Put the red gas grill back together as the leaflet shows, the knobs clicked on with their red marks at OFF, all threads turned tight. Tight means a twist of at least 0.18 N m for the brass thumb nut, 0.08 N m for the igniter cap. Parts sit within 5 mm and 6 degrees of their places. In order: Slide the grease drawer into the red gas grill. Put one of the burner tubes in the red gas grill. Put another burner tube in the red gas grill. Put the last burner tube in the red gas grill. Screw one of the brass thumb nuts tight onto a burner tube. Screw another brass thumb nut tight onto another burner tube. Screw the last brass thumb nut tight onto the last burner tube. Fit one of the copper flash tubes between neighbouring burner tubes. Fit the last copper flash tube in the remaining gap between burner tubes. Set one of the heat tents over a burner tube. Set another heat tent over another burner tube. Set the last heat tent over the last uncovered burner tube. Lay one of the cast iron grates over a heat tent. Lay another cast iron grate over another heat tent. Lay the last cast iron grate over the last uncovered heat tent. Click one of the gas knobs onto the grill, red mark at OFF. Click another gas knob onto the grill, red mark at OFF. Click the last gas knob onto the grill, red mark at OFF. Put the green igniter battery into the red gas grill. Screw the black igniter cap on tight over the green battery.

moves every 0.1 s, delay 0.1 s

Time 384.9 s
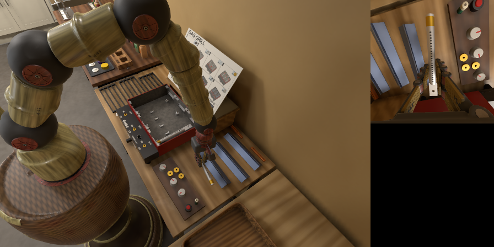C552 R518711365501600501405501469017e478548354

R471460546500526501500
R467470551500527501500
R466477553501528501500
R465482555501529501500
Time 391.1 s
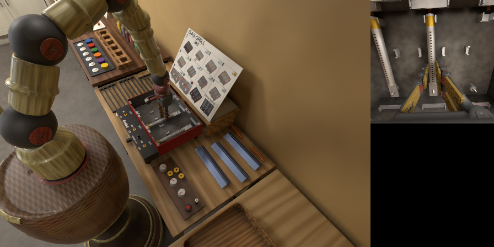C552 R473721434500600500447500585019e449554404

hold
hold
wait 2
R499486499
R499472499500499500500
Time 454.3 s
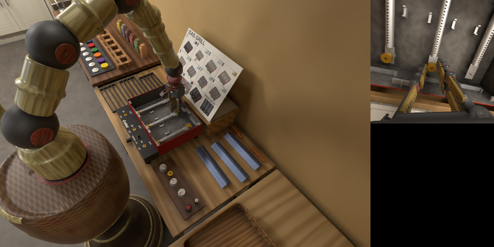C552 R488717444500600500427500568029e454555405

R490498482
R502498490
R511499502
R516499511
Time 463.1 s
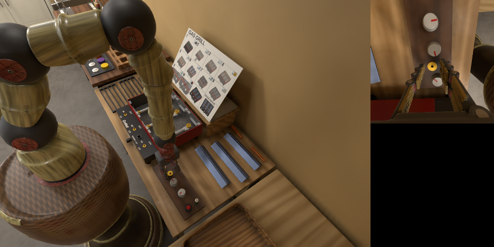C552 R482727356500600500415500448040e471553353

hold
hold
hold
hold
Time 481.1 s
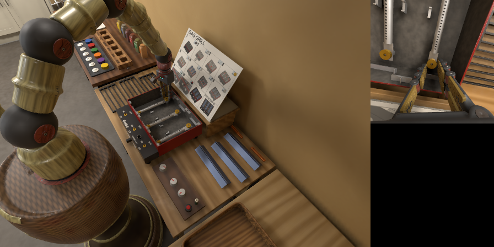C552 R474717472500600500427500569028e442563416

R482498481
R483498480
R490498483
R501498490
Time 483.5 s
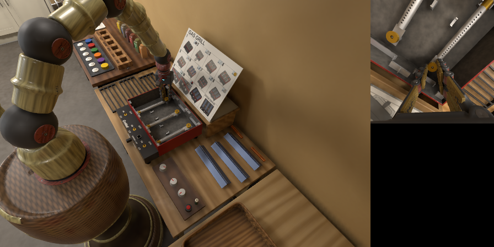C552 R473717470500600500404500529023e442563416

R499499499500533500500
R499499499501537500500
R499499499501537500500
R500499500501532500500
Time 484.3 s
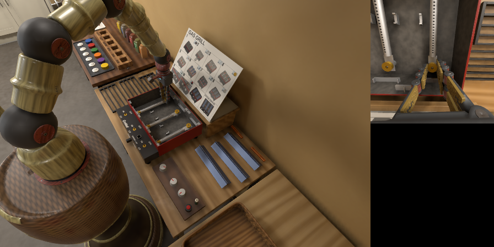C552 R473718470500600499442500581023e442563416

R501498500501511500500
R501498500501519500500
R501498500501517500500
hold
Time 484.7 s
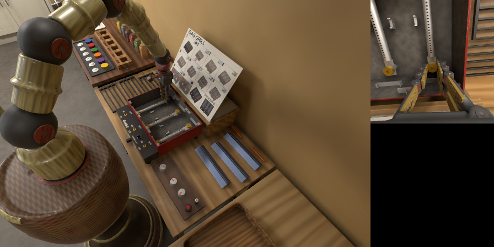C552 R473718470499600500454500589023e442563416

hold
hold
R501498499500503499510
R501498499500503499508
hold
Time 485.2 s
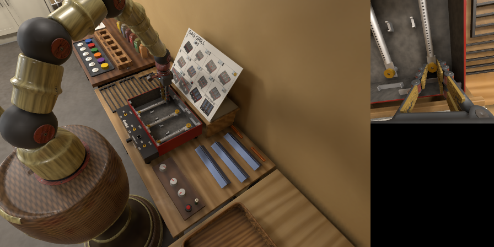C552 R473718470500600500456500590023e442563416

hold
R500498499
hold
hold
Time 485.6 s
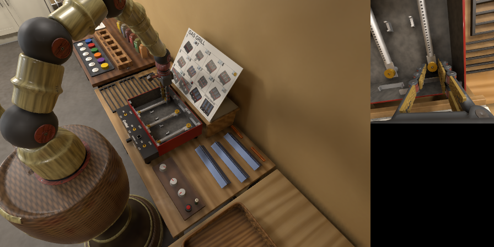C552 R473718470500600500458500591031e442563416

hold
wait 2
R500487498
R500473497
R503452494
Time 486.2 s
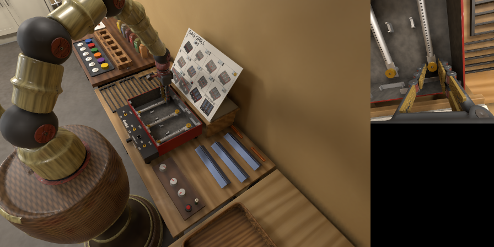C552 R473715470500600500459500591031e441562416

R506439487500500500490
R516433475501502500500
R524438461500506501500
R532450448500510501500
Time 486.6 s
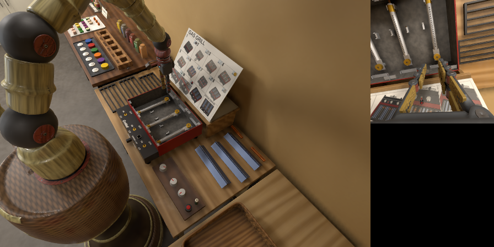C552 R477692464501600501460499592031e439546406

R538461442499513501500
R542473438499515501500
R545480437499517500500
R546487436500518500500
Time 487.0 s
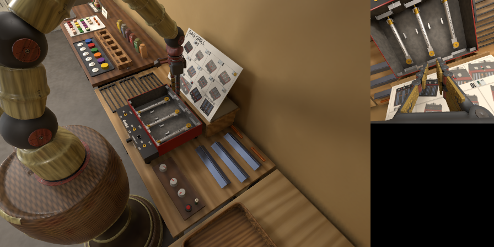C552 R492678442499600502477498597021e442534388

R549491437500519500500
R553494440500520500500
R558497444499521500500
R563500450499522500500
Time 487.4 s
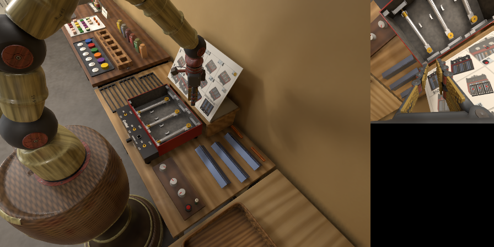C552 R512675419500600503503497600021e450531375

R568501456500522499500
R570503462500522499500
R571505464500521499500
R571510466500521499500
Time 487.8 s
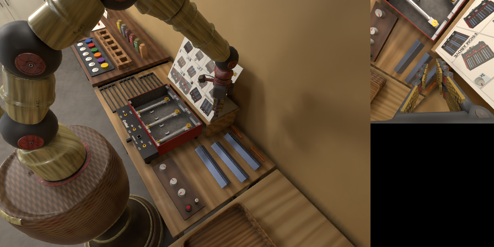C552 R539676403500600503533497594021e464537367

R571513468500521498500
R569519470500521498500
R568524472500521498500
R564534475500520498500
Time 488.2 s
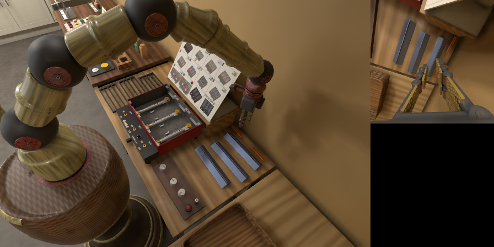C552 R568682391501600503558497581021e481552362

R559543478500519498500
R547555483500517498500
R536562488500516498500
R520564494500514498500
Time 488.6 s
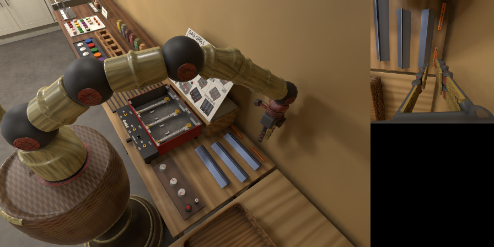C552 R590700383502600503576497565021e496577359

R509558498501511497500
R502544501501508497500
R500530501500505498500
R499515501
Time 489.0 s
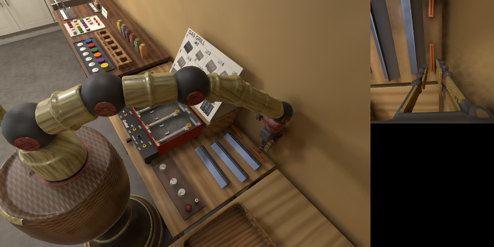C552 R595722382504600503585495553021e502599359

hold
R498500500
Re503505501
hold
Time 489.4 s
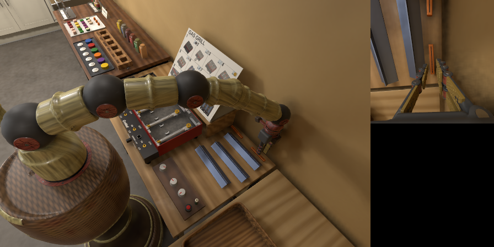C552 R595725382504600503585495552021e502602359

hold
hold
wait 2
R496497500
hold
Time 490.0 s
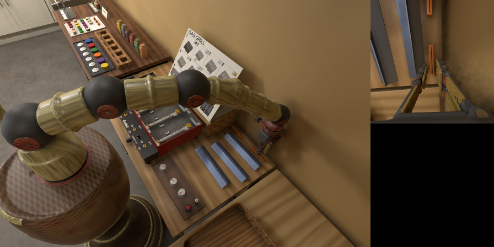C552 R595725382504600503585495552021e502602360

R496497501
hold
R498497500
hold
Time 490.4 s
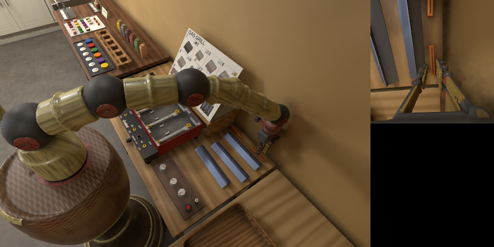C552 R594725383504600503585495552021e502601360

R498498500
R498501503
R497503505
R497505504
R498506502
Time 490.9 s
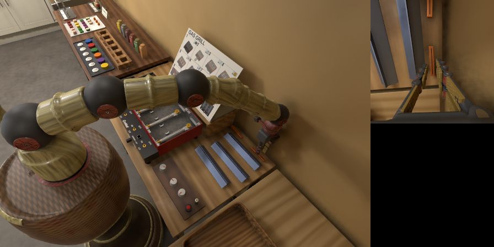C552 R594726384504600503585495552021e502602360

R498510500
R499512500
R499511500
R499508500
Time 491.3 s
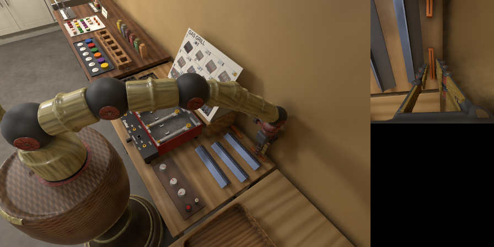C552 R594730384504600503585495552021e503606361

R498504500
R498502500500500499486
hold
hold
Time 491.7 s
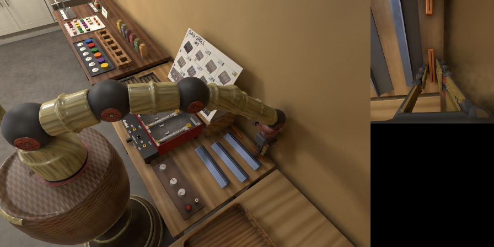C552 R594733384504600503585495552021e503609361

hold
hold
hold
hold
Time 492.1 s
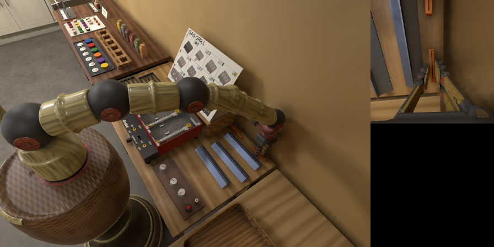C552 R594733384505600503585495552014e503609361

hold
hold
hold
hold
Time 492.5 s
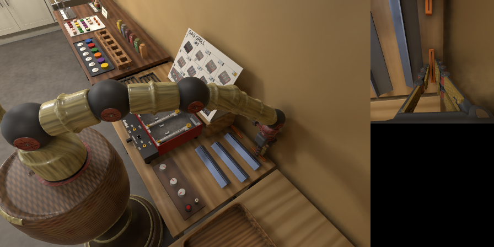C552 R594733384505600503585495552013e503609361

hold
R497487499
R495475499
R488459500
R477454501
R464453504
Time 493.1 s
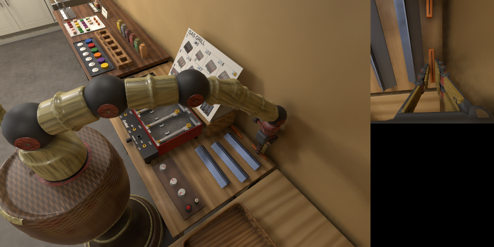C552 R593726384505600503585494552013e502600361

R452458505500500501500
R441465507
R434470509
R428476511
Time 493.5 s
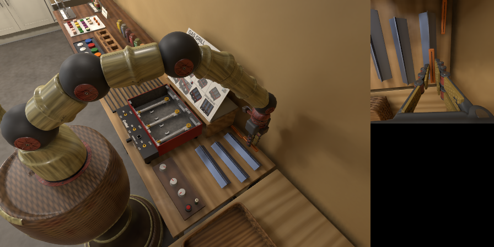C552 R576709386506600503585493552013e493573362

R426480511
R424484512
R425486512
R424489514
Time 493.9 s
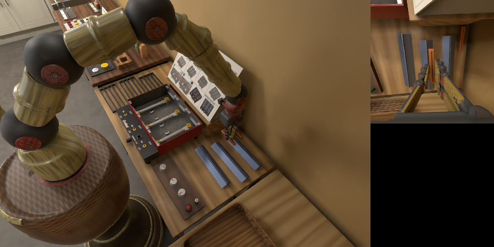C552 R548701389506600503585493552013e478552364

R425490517
R425492521
R427492525
R428495529
